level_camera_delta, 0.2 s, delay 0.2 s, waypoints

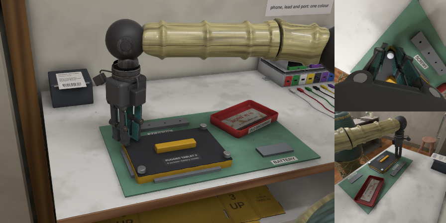R -77 464 747, 0 100 -1, 67 1 74, 24. Camera 513, 2 47 88, 100 -5 0

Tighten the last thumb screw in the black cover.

R501499501501404501500
